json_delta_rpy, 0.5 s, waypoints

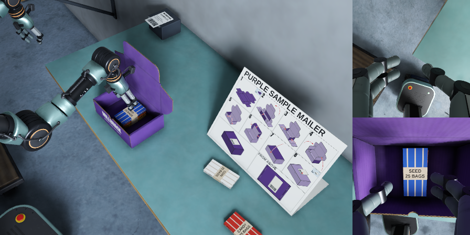R 626 -241 114, 21 1 -98, -7 -100 -2, 59, tips 0 -38 146, 12 37 147, -12 39 146. L 606 278 139, 19 4 -98, 27 -96 1, 33, tips 0 25 145, 12 -25 146, -12 -25 146. Base. Camera 32 -1011 1150, 48 42 -77, 65 -76 0

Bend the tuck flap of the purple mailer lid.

{"right": {"position": {"x": -51.4, "y": 45.0, "z": 17.3}, "rotation": {"roll": 5.7, "pitch": -10.6, "yaw": 28.4}, "grip": 0.50, "thumb": {"thumb_x": 0.0, "thumb_y": -2.2, "thumb_z": 0.0}, "index": {"index_x": 0.0, "index_y": 2.3, "index_z": 0.0}, "middle": {"middle_x": 0.0, "middle_y": 1.3, "middle_z": 0.0}}, "left": {"position": {"x": -0.3, "y": -0.3, "z": 0.2}, "grip": 0.19, "thumb": {"thumb_x": 0.0, "thumb_y": -4.6, "thumb_z": 0.2}, "index": {"index_x": 0.0, "index_y": 4.6, "index_z": 0.0}, "middle": {"middle_x": 0.0, "middle_y": 5.5, "middle_z": 0.0}}, "base": {"forward": 0.0, "left": 0.2, "turn_left": 0.0}}
